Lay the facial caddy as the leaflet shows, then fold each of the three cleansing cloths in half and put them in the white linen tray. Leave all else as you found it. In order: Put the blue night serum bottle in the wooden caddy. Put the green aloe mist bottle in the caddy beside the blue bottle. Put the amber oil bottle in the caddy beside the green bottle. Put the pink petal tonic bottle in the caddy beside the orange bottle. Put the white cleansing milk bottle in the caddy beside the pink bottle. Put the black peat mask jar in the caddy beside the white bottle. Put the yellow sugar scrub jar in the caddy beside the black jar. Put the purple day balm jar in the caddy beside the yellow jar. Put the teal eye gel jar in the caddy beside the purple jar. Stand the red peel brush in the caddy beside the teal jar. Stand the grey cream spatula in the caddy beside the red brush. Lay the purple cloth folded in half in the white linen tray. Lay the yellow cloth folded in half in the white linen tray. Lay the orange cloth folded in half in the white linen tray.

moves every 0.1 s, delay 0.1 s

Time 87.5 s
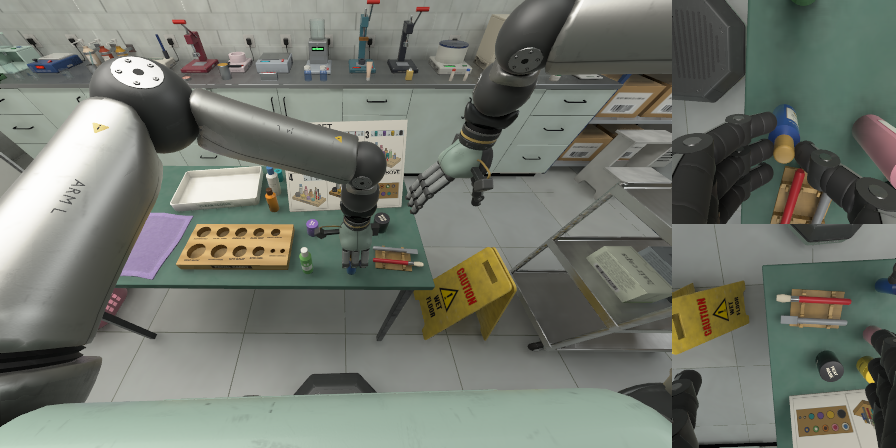C550 R562590341500600499400500499126t500425645i523574647m500574647r477574647e608502285 L511632330500600500498500600014t500516645i523486646m500485647r477486646e445528317

Lt500486494i500507498m500509497r500507498
Lt500489496m500510497
Lm500513496
Lt500492497i500502500m500515495r500502500
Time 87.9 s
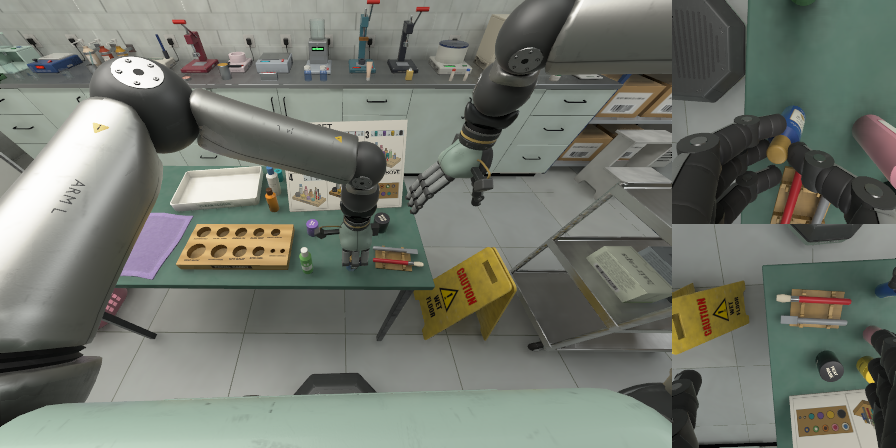C550 R562590341500600499400500499126t500425645i523574647m500574647r477574647e608502285 L511632330500600500498500600011t500511642i523493644m500482647r477493644e445528317

Lm500516494
L499498499t500493497
L499491499t500493498m500515495
L499482499t500494498i500499500r500499500
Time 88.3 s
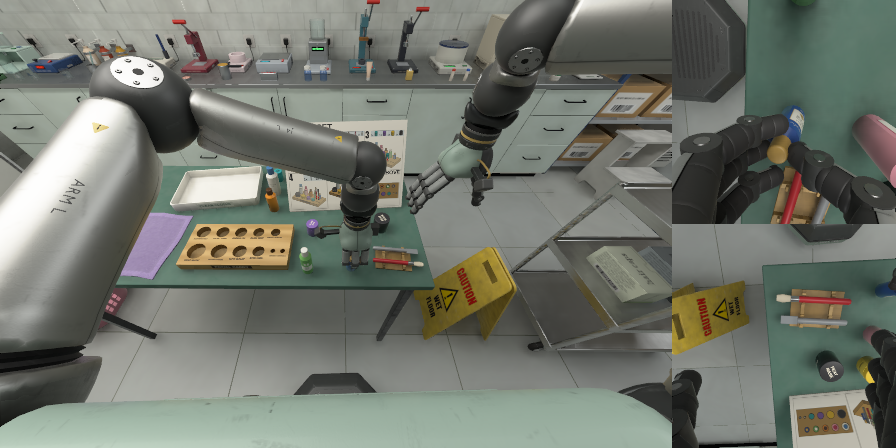C550 R562590341500600499400500499126t500425645i523574647m500574647r477574647e608502285 L511632330500600500498500600011t500511643i523494644m500483647r477494644e445528317

L498473499t500494498m500514495
L496469500t500494499i500499501m500511497r500499501
L488469505499500500500t500495499i500499501m500510497r500499501e491480493
L480473509498500500500i500499501m500511496r500499501
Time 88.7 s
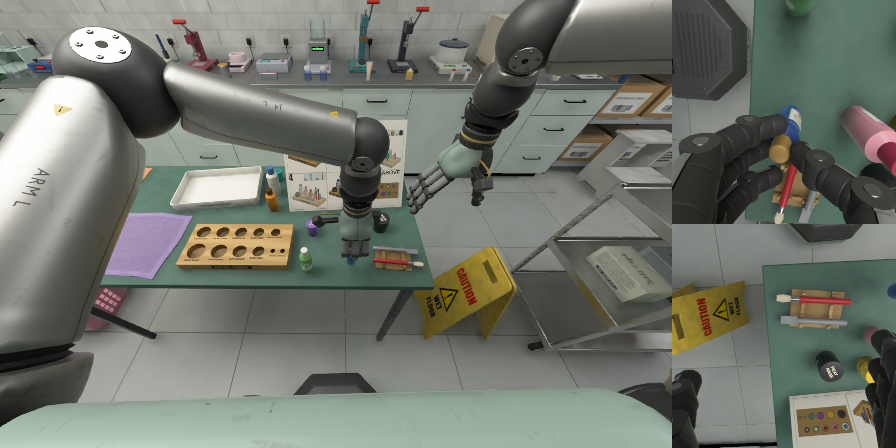C550 R562590341500600499400500499126t500425645i523574647m500574647r477574647e608502285 L509619332500600500498500600011t500512644i523493645m500483648r477493645e441520314

L472483514497500500500t500496499m500510497
L466493517496500500500t500498499i500498501m500509497r500498501
L464497518496500500500t500499500m500508498
L465498517495500500500i500497501m500507498r500497501
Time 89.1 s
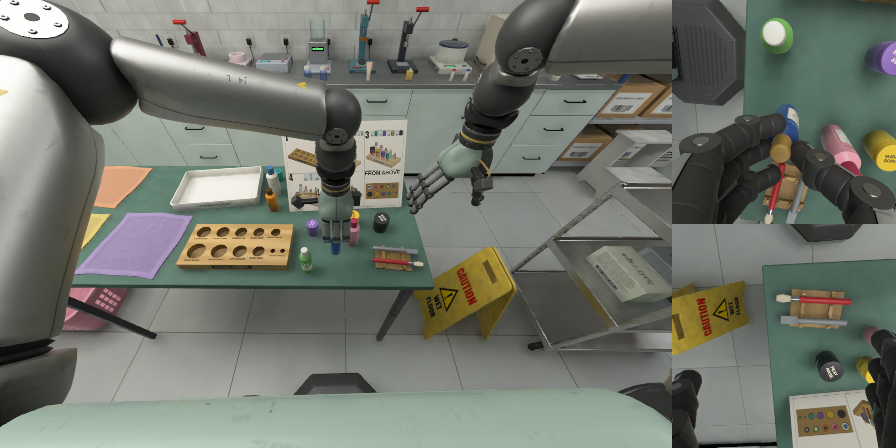C550 R562590341500600499400500499126t500425645i523574647m500574647r477574647e608502285 L498614338500600495498505600012t500513645i523492645m500484647r477492645e434517313

L465499517495500500500t500499500
L465499517495500500500m500505498
L465499517496500500500
L465499517496500500500m500504499
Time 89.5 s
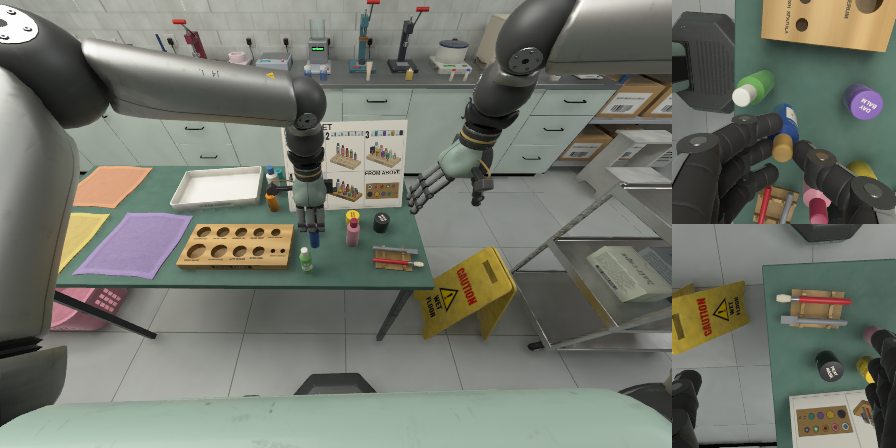C550 R562590341500600499400500499126t500425645i523574647m500574647r477574647e609502285 L481614347500599487499513599013t500515646i523490646m500485647r477490646e424518312

L465499517496500500500t500499499i500499500r500499500
L465499517496500500500e500498499
L464499518496500501500e502500500
L466498517497500500500e503503502
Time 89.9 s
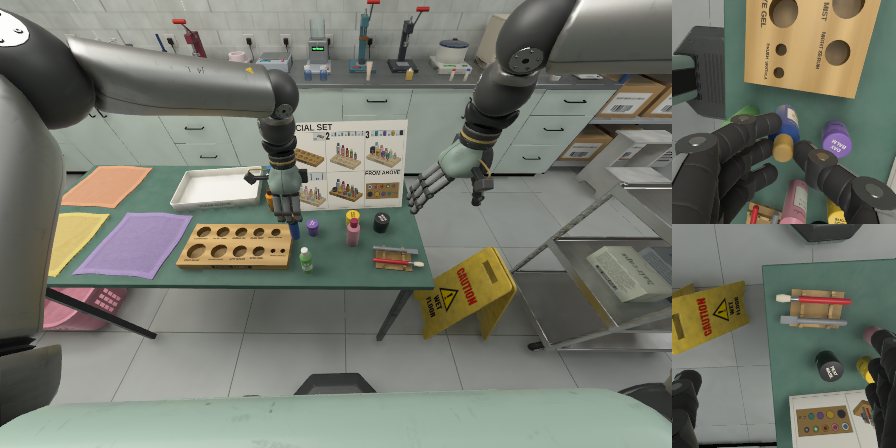C550 R562590341500600499400500499126t500425645i523574647m500574647r477574647e609502285 L466614355500598480499520598013t500516645i523489646m500485648r477489646e422518312

L467501516t500496499m500505498
L467505516t500495498i500501500m500506498r500501500
L474513511t500494498
L482519508t500495498
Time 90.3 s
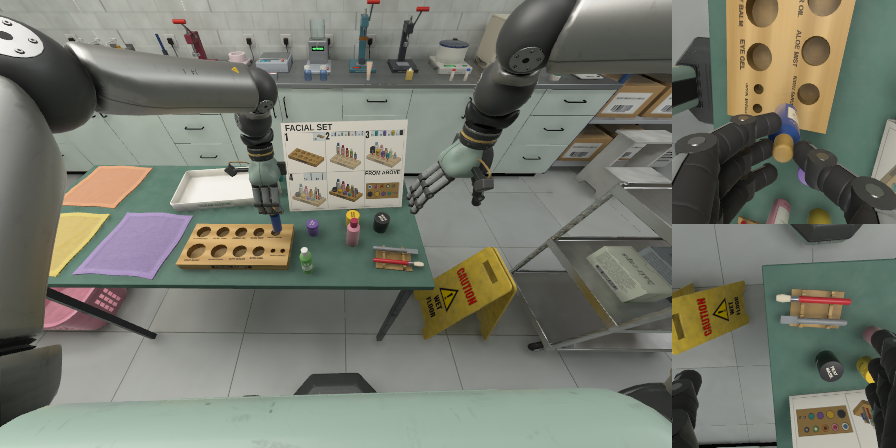C550 R562590341500600499400500499126t500425645i523574647m500574647r477574647e609502285 L454615362501598479498521598012t500515645i523489646m500485647r477489646e421519312

L491519504
L496515501t500496499m500505498
L499507499t500497499
L500501498
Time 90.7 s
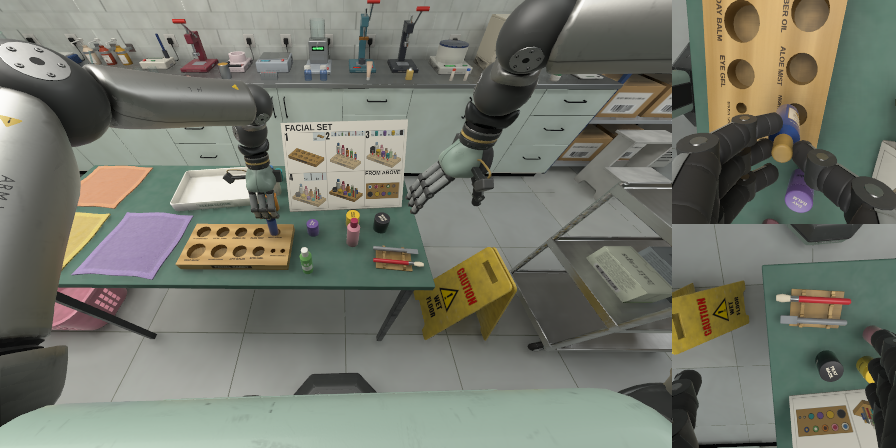C550 R562590341500600499400500499126t500425645i523574647m500574647r477574647e609502285 L450623364500598479499521598012t500515645i523490646m500485647r477490646e421524313

hold
Lt500498499
hold
L499500498502500500500
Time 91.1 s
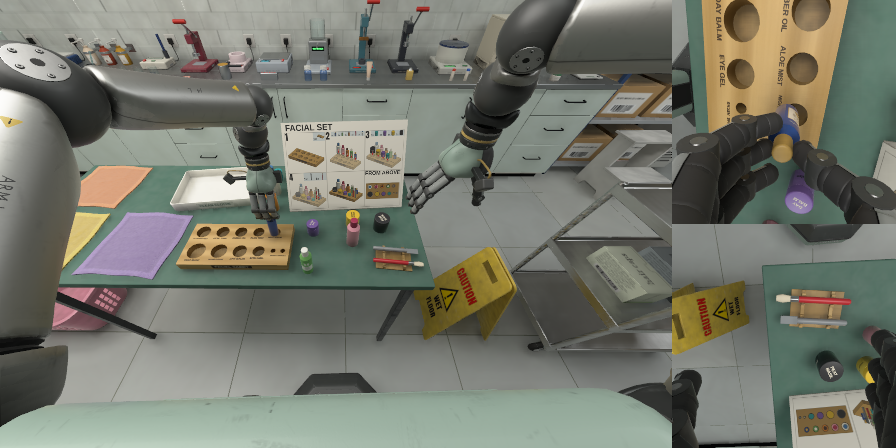C550 R562590341500600499400500499126t500425645i523574647m500574647r477574647e609502285 L451623364500598479499521598013t500515645i523490646m500485647r477490646e421524314

L500499497504500500500t500497499m500506498
L500499497505500500500t500496499
R499499498 L500499497506500500500t500495498
L500499497506500500500
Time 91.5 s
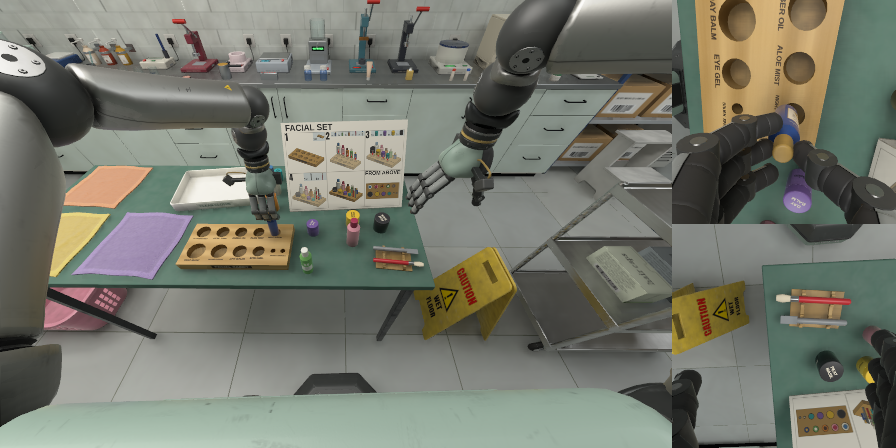C550 R562590341500600499400500499126t500425645i523574647m500574647r477574647e609502285 L451624363500599486499514599012t500515645i523490646m500485647r477490646e415523312

L500499497505500500500
L500499497505500500500t500496499
L500499497505500500500
L500501498503500500500
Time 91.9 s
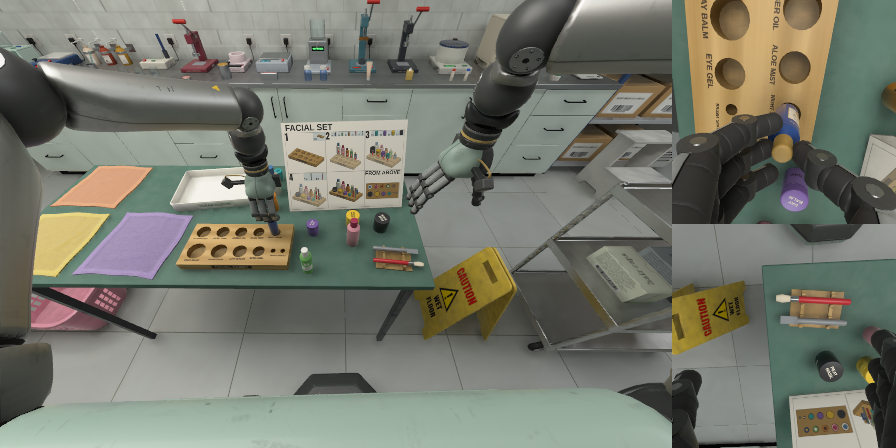C550 R562590341500600499400500499126t500425645i523574647m500574647r477574647e609502285 L451623363500600493498507600012t500515645i523490646m500485647r477490646e411522310

L500502499
L500503499
L500503499t500497499
L500502499m500505498
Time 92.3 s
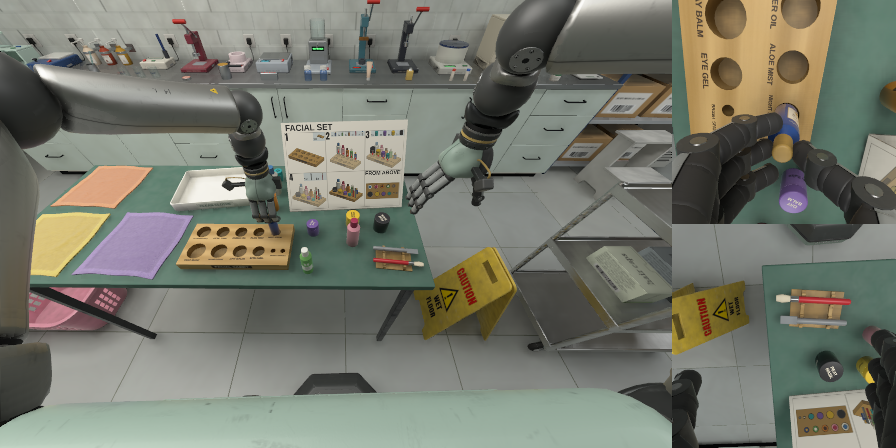C550 R562590341500600499400500499126t500425645i523574647m500574647r477574647e609502285 L451625363500600494498506600012t500515645i523490646m500485647r477490646e410523310

L499502499
hold
Lt500498499
hold
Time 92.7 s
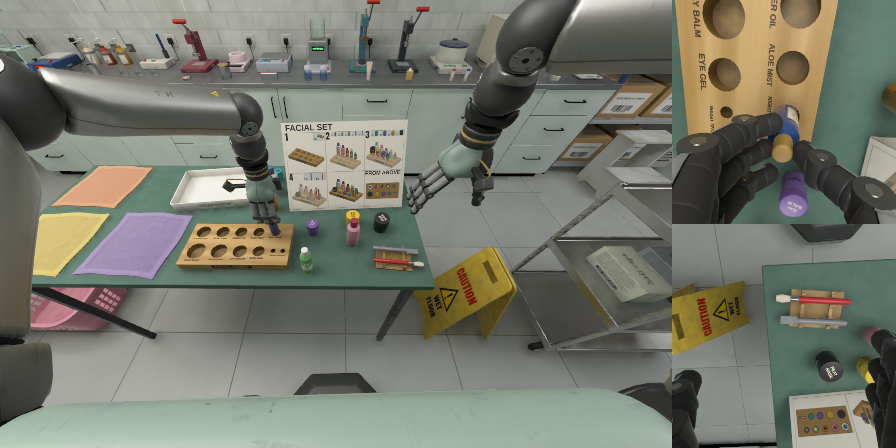C550 R562590341500600499400500499126t500425645i523574647m500574647r477574647e609502285 L451626363500600494498506600012t500515645i523490646m500485647r477490646e410523310

hold
L500499498501500500500t500496499m500506498
L501499498t500495498
L501502499501500500500i500501500r500501500
